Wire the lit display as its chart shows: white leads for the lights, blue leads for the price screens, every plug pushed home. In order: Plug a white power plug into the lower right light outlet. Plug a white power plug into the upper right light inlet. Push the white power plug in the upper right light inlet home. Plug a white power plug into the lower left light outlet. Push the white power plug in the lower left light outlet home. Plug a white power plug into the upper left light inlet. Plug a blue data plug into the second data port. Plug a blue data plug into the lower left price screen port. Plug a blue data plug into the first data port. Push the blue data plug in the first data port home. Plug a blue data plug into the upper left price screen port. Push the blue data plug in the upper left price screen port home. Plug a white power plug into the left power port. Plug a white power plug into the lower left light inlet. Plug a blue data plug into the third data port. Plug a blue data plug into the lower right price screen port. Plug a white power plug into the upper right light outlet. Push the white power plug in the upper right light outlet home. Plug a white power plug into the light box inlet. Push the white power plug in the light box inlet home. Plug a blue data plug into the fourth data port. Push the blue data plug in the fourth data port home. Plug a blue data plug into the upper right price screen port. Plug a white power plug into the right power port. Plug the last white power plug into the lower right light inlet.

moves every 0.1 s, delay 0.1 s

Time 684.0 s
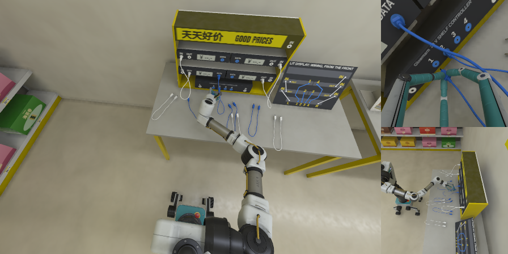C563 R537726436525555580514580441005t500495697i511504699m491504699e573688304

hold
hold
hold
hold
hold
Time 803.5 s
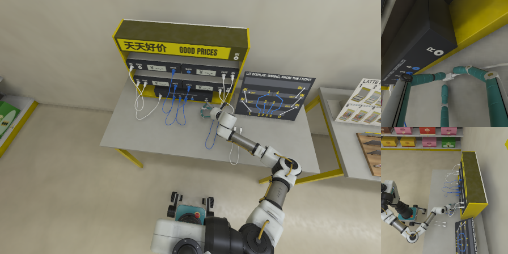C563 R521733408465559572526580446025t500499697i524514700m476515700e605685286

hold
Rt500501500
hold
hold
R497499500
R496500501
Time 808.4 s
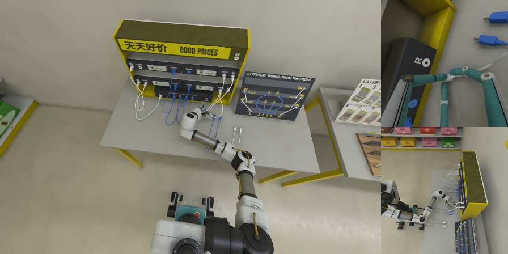C563 R520735409538559571471580448013t500500696i517510700m483510700e562701302

hold
hold
hold
hold
R500501499499495500500
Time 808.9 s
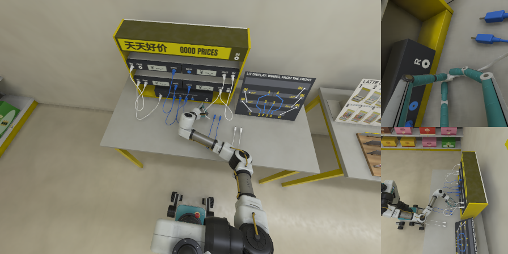C563 R520734409540559570470581449013t500500696i516509700m483510700e561701302

R501501498499490500500
R503501498500484500500
R503501497500480500500
R504501497500477500500
R504501497500475500500
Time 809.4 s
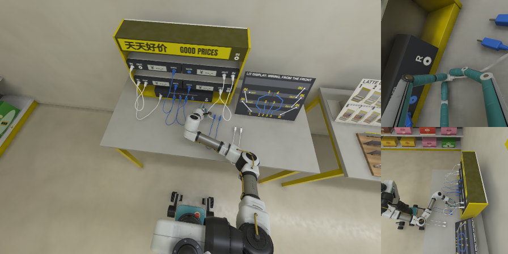C563 R520734409524559577482581444013t500501696i516510700m483510700e574701298

R504501497500475500500
R504501498500475500500t500501500i504501500
R504501498499475500500t500501501i506502500
R504501499499475500500t500502500
R504501499499476500500t500504499i500501500
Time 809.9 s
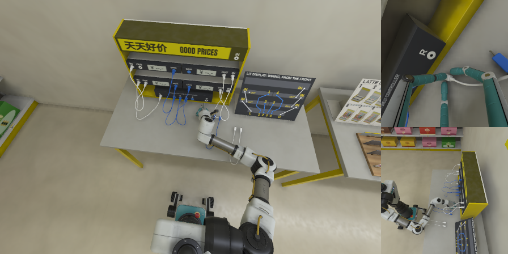C563 R519735409495559580503581441016t500499698i520511699m483510700e591697291

R503501500500478500500t500505498i498499500
R502501499500485500500t500506497
Rt500507497i498499500
Rt500507497i499500500
Rt500507497
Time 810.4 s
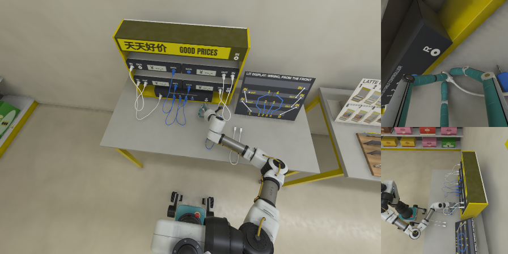C563 R519734409480559578515581443014t500501696i517510699m483510700e598693288

R499499499500500500500
Rt500506498
Rt500504499
Rt500501500
Rt500498501
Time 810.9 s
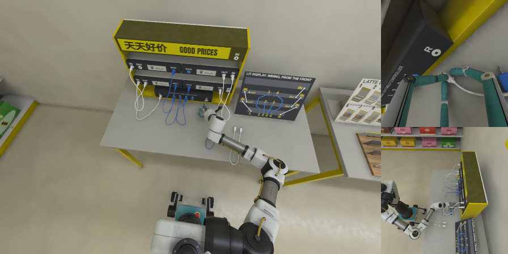C563 R519734409480559578515581443016t500503696i517510699m483510700e598693288

Rt500496501
Rt500496501
R500501500500496500500t500496501
R501502500500491500500t500499500
R501503500500489500500t500502500
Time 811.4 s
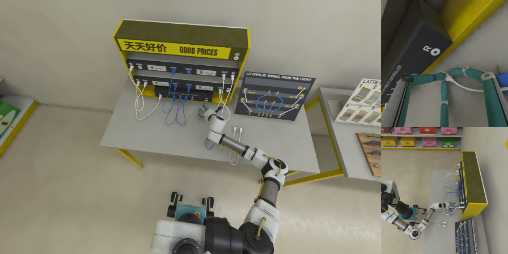C563 R519735409477559577517581443015t500497697i517510699m483510700e599693288

R501504500500489500500t500506499
R500504500t500507498
R500504500t500509497i500501501m500501500
Rt500510496
Rt500510495
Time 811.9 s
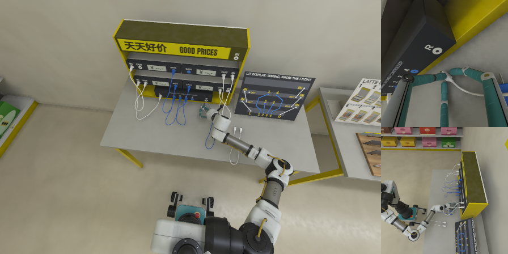C563 R519735410469558575522581446014t500500697i517510700m483510700e602690287

Rt500510496
Rt500510496i501500499
Rt500506498i494497499m504498500
Rt500504499i495497499
Rt500503500i497498500m503498500
Rt500502501
hold
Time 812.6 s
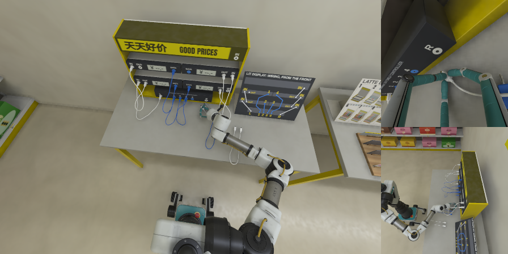C563 R519735410469558575522581446009t500498698i513507699m487508699e602690287

hold
Rt500504498
Rt500504497
Rt500503497
Rt500504497
Rt500505498
Rt500506499
Rt500504501
hold
Rt500495502i498499500m502499500
R500504500499496499500i496498500m504498500
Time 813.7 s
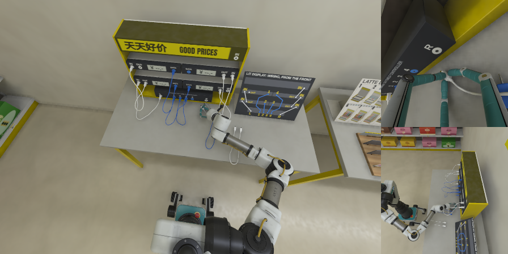C563 R519735410469559575522581446009t500496699i513507699m487507699e602690287

R500503500500493499500i496498500m504497500
R501501501500493500500i499501500m501500500
Rt500506498i495499498m506499498
R499500500t500510496i490496496m511496495
R499500499t500510496i488494495m513494495
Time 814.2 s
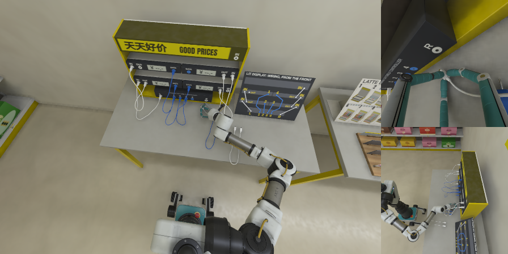C563 R519735409464559572526581448007t500494699i511505699m489505699e603688287

hold
hold
R499491499
R499484499
R499483499
hold
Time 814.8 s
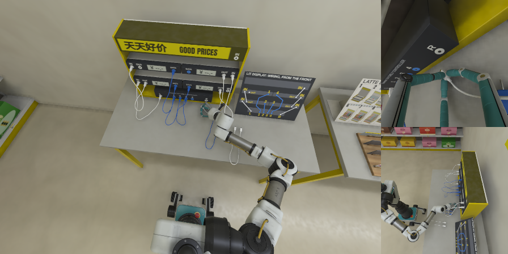C563 R519732409464559572526581447006t500495698i511505699m490505699e604685287

hold
hold
R497498497500503500500t500509497i486493495m515492494
R495496495500507502500t500514494i479489491m521489490
R492494491500514504500t500515494m522488489
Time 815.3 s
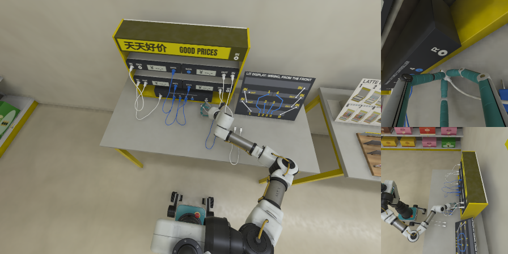C563 R519731409466559573524581446005t500496698i511505699m490505699e604686287

R490492489500519505500i478489491m522488490
R489492487501522505500i478489490
R488491487501523506500t500513495
R489490487501524506500
R488487486501524506500
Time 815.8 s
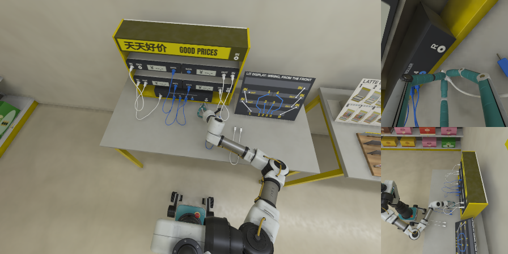C563 R516728404484557581500582443004t500497698i510505699m490505699e596696288

R486477482501522505500
R484464477501519505500
R486450475500514503500
R488441475500509502500
R492434479
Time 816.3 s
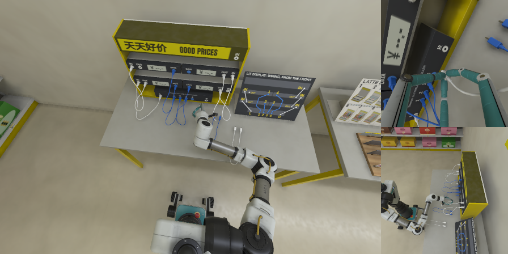C563 R512712396501555583481582446004t500497698i510505699m490505699e587697294

R495432483
R498430487
R500430489
R502429491
R504429493
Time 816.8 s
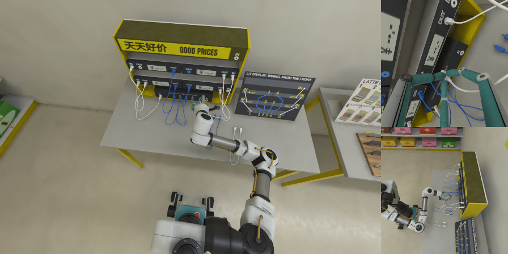C563 R512684390502555583480582446004t500497698i510505699m490505699e586684301

R508430495e496465513
R510430496i477490490m523489490
R513431497
R517431499
R524436501
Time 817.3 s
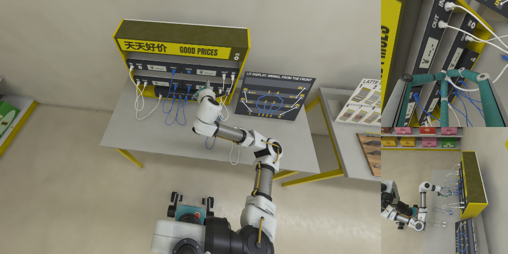C563 R517654389502556583480582446004t500497698i510505699m490505699e584667306

R533442505
R545454509
R555467512
R562478516t500512496
R562484520
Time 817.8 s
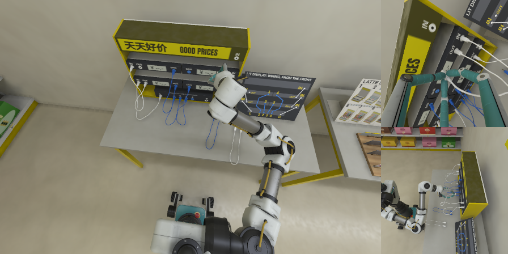C563 R536636393502556583480581446004t500497698i510505699m490505699e594657302

R552488524
R538491527
R523494525
R513496520
R505497512
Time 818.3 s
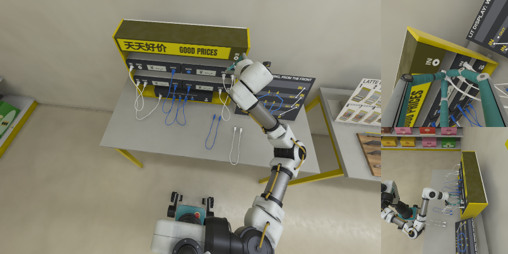C563 R552633404502556583480581446004t500497698i510505699m490505699e598655298

hold
hold
Ri476491489m523489489
R499499499
hold
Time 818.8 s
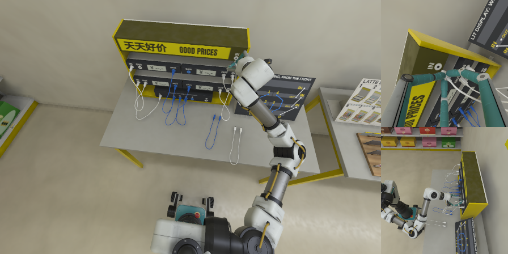C563 R553633405502556583480582446004t500497698i510505699m490505699e598655299

R499499499501501500500
R499499501505505500500
R498499503509508500500
R498499505508507500500
R498499505505504500500
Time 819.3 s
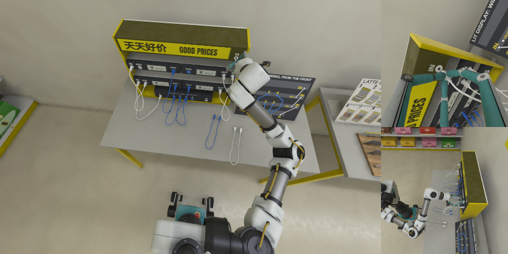C563 R553633407508550586476585453004t500497698i510505699m490505699e598658299

R499498505
R500498504
R500498504
R500498503
hold
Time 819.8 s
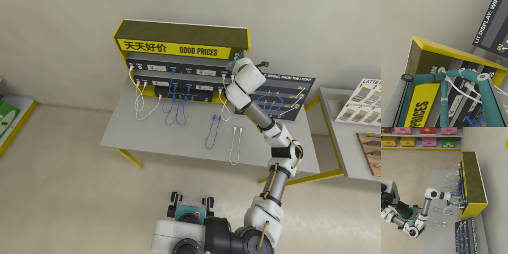C563 R554632409509548587476586455004t500497698i510506699m490506699e597658300

hold
Rt500510496i476489489m524488489
hold
hold
R499500502500500499500
R499500503500500496500
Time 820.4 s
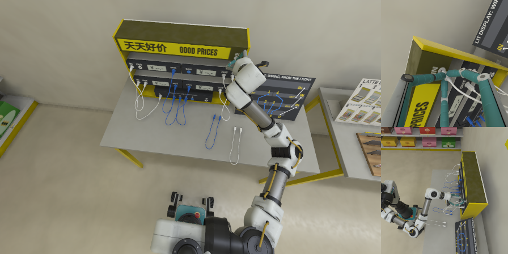C563 R554632409509548587476586455004t500497698i510506699m490506699e597658300

R499499504500500492500
R498499504499500490500
R498500504499500490500
R498501504499501492500
R498501503499501493500
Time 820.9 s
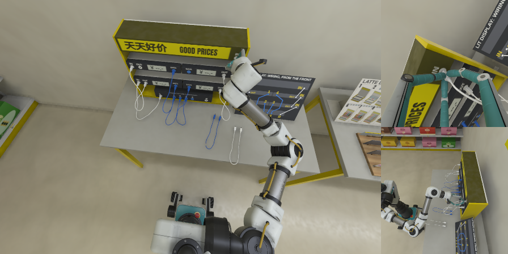C563 R554632410515548587486588454004t500498698i510506699m490506699e596655301

R498500501
R498500500
R499501499m524489489
hold
hold
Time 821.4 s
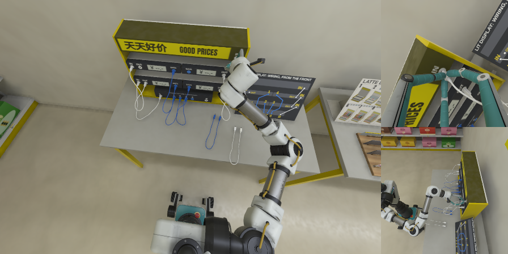C563 R554632410517548586489588454004t500497698i510506699m490506699e595654301

hold
Rt500507497i481492492m519492492
Rt500502499i494497498m506497498
Rt500499500i501500500m499500500
Rt500499500i501501500m499500500
Rt500498500i501501500m499501500
Rt500497500i501501500m499501500
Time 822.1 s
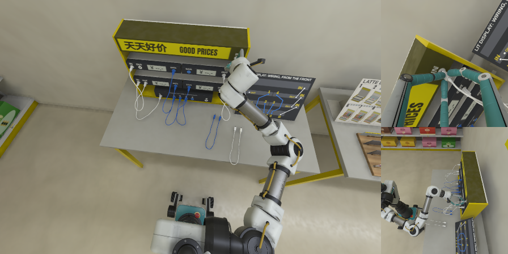C563 R554632409517548586489588454009t500495698i513507699m488507699e595654301

Rt500492501i504503500m496503500
Rt500488501i507504500m493504500
Rt500490501i505503500m495503500
Rt500494500i501500500m499501500
R498498499m501499500
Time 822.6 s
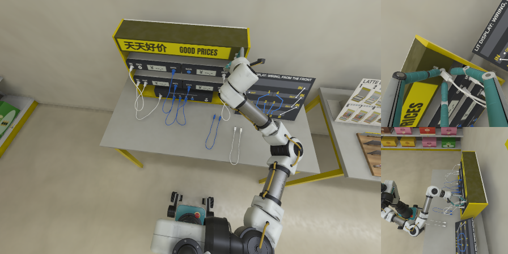C563 R554632409517548586489588454028t500482699i519511699m482511699e595654301

Rt500499500
R498499498499499500500
R498500496496498500500
R499501493492496500500
R499503491489495501500e498496501
R498504490489495501500e498497501
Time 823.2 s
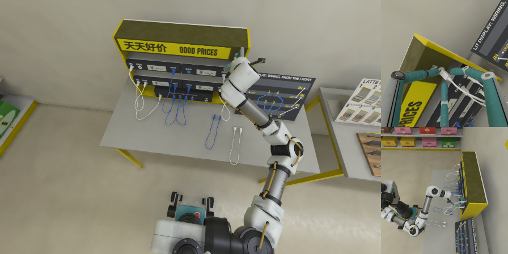C563 R553633408515553584490585448027t500480699i518510699m483510699e595653301

R498503493492496501500e499497501
hold
hold
hold
hold
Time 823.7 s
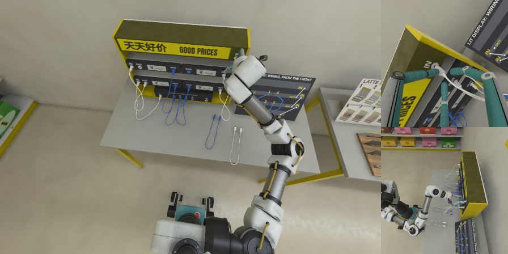C563 R553635406510560579492580441027t500480699i518510699m483510699e595652301

Ri496498501m504498501
hold
Ri495497501m505497501
Ri494496500m506496500
Ri494497499m506497499
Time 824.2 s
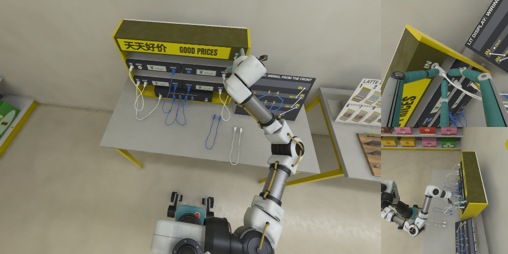C563 R553635406510560579492580441018t500480699i512506700m489507700e595652301

Rm504498499
hold
Ri499499500
hold
hold
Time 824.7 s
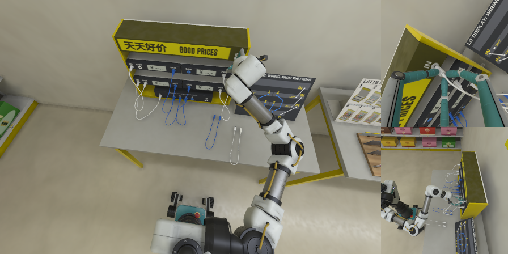C563 R553635406510560579492580441012t500480699i508505700m492505699e595652301

R499496499
R499494500
R499493500
hold
Ri499499499
Ri498499499m500499500
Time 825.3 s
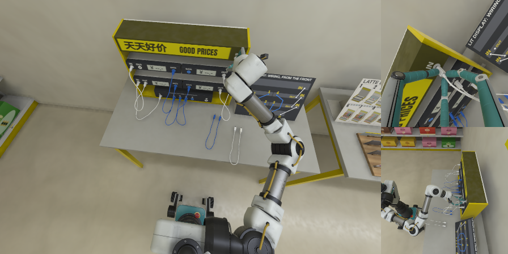C563 R553633406510560579492580441012t500480699i508505700m492505699e594651301

Ri497498499
Rm501498501
Rt500504500i501501500m500501500
R499500499
Rt500504500m500500499
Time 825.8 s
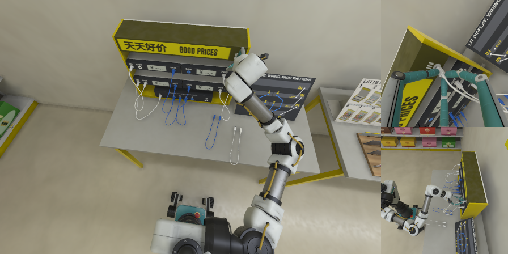C563 R553633406510560579492580441011t500483699i508505699m492505700e594651301

Rt500504501
R498499499
Rt500502499i496497499m504498499
Rt500506497i489493496m512494496
Rt500510495i483490492m518490492
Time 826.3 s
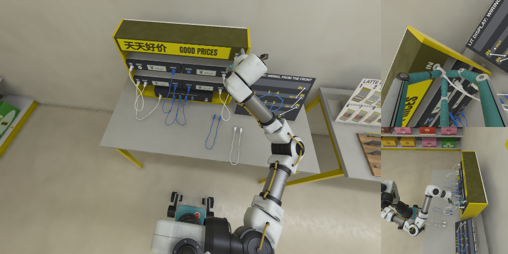C563 R553634406510560579492580441008t500487699i508505699m492504699e594651301

Rt500512495i482490492m518490492
Rt500511496
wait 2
R499498501
R499498502500500499500
R499498505499500496500
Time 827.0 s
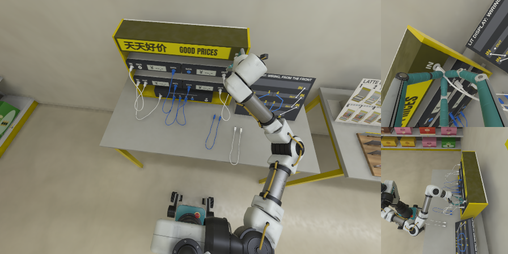C563 R553634406510560579492580441004t500490697i507503699m493503699e594651301

R499498507499500492500
R499498508499500489500
R499498509499500488500
R499499509499501488500
R499500509499501488500
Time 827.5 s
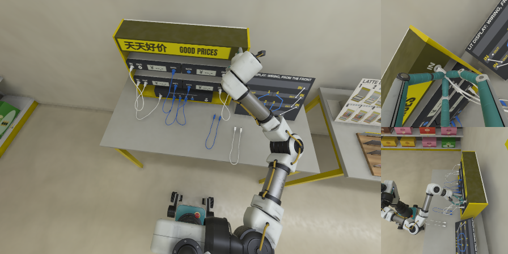C563 R554633409518560578502579439004t500494696i508507699m493507699e591647304

R499500508499500488500
R498500507499500488500t500504499
R498500507500500488500
R498500507500500489500
R499500507500500492500
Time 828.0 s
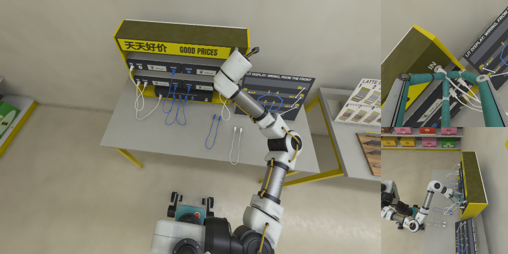C563 R554633409528558576515576437005t500496696i507508699m493508699e589644306

hold
hold
hold
R499499501
R498498497
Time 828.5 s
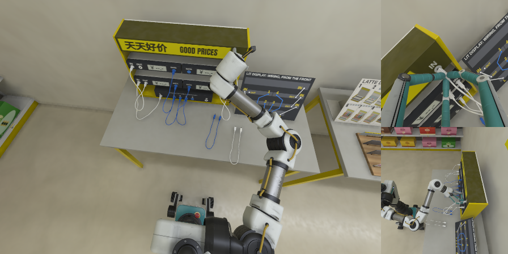C563 R554633409531557576518575436005t500496696i507508699m492508699e588643306

R499498498502500503500
R500498501502500507500
R501498505502500510500
R502498507502500512500
R502498508502500512500
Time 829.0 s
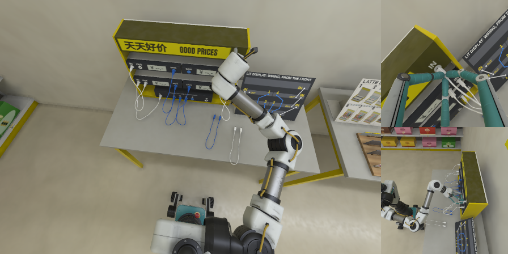C563 R553633408527558577512577437004t500494696i508506699m493507699e589645305

R502499508502500512500
R501500508502499512500
R501500507503499512500
R501500507503500512500
R501499504503500511500
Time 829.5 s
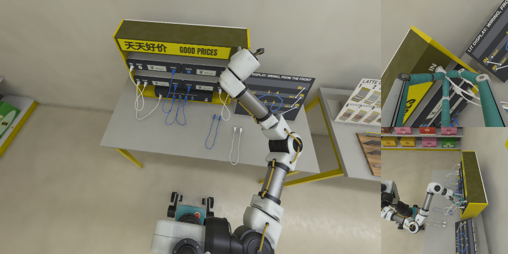C563 R554633409516561578499579439004t500495696i508506699m493507699e592648304

R500500505502500508500
hold
hold
hold
R499500503t500503499i485490494m514489494
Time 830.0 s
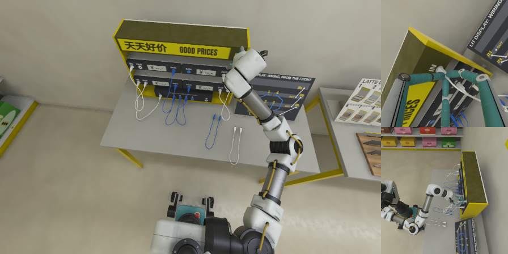C563 R554633410511561579492580440004t500495696i508506699m493507699e592649304

R499500502t500493501i497497497m502496497
R499500501t500482503i510505500m488504500
R499500498t500480503i515508501m484507501
R498498490i517508502m483508502
R495494481i508504501m493504501
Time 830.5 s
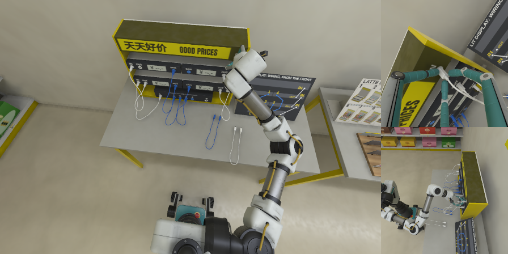C563 R554633409511560579491580440035t500475699i520512699m480512699e593650302

R488484473i502501500m498501500
R479477471500501500500i499500500
R463480475499502500500m501500500
R448491482499502500500
R439504490499502500500
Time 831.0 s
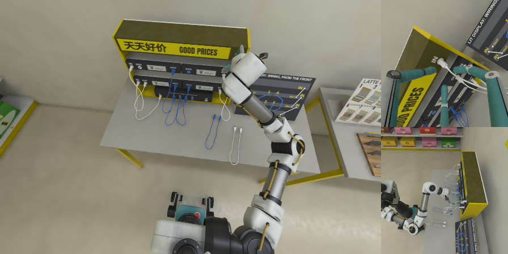C563 R545627399512560579491580441042t500473700i524514700m476514700e589646304

R437513495e468496515
R442525496500502500500e477499510
R451537496
R465549494500501500500
R478558494499501500500
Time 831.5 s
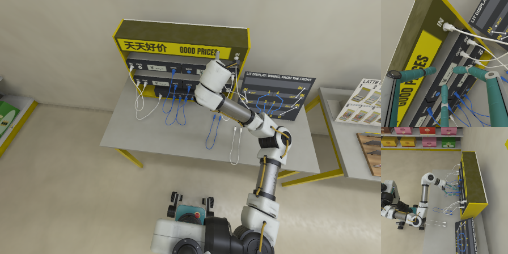C563 R523637397514560579489580441042t500473700i524514700m476514700e579647309

R487562493
R490563492499501500500
R491564492
R491564492500501500500
R493564492500502500500
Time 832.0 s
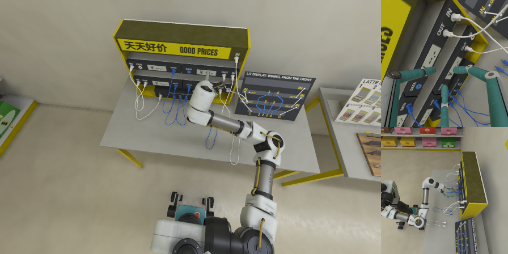C563 R517664395515561578488579440042t500473700i524514700m476514700e581663308

R493563490500502500500
R494563488499502500500
R496563485499503500500
R499563483499504500500
R501562481499504500500
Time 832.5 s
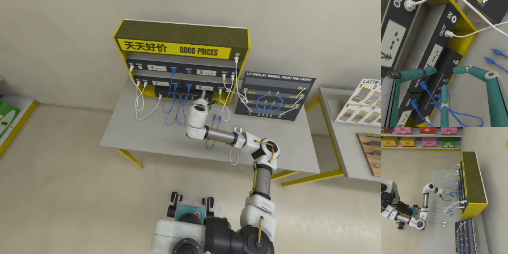C563 R516691390518561577486579440042t500473700i524514700m476514700e583678304

R503561481499504500500
R505560481499504500500
R513557482499504500500
R525552484499504500500
R540541490
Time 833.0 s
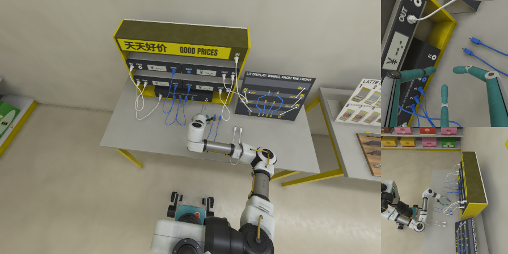C563 R519717382522562575482578440042t500473700i524514700m476514700e587692297

R548530498500503500500
R544520510e529507476
R532514520e516506485
R519509523e506504493
R510505520
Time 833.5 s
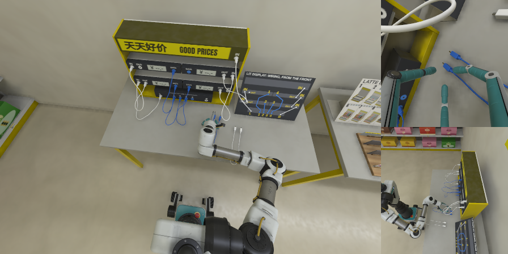C563 R536729385524563574480578440042t500473700i524514700m476514700e597695288

R504501512
R501500505
hold
hold
hold
R500504500500499500500t500505500i496497500m505497500
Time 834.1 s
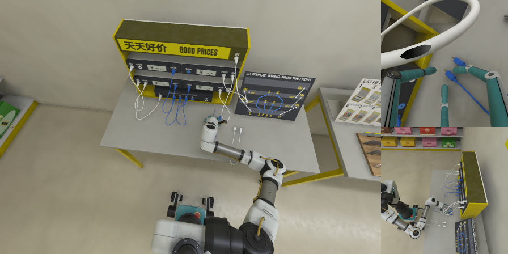C563 R538730389524563574480578441042t500473700i524514700m476514700e597695288

R500509500499498500500
R500512500t500505500i496497500m505497500
R500511500t500505500i496498500m505497500
R499508500500499500500t500505500i496498500m505497500
R499505499t500505500i496498500m505497500
